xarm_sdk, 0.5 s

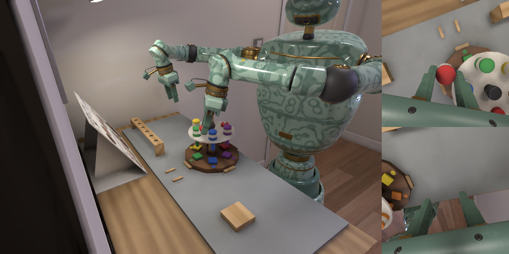R 424 -414 210, -18 3 -98, -18 -98 0, 46. L 539 -104 206, 21 -20 -96, -71 -71 -1, 30. Base. Camera 1019 376 550, -59 -67 -45, -73 68 -5
right.set_servo_cartesian([423.8, -413.8, 209.7, -179.9, 10.4, -10.2])
right.set_gripper_position(354)
left.set_servo_cartesian([538.9, -103.9, 205.7, -179.6, -16.7, -45.2])
left.set_gripper_position(234)
base.move(0.0, 0.0, 0.0)

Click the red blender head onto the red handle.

right.set_servo_cartesian([423.9, -413.5, 210.0, -180.0, 10.4, -10.2])
left.set_servo_cartesian([417.2, -138.6, 210.4, -179.8, -16.4, -51.4])
left.set_gripper_position(150)
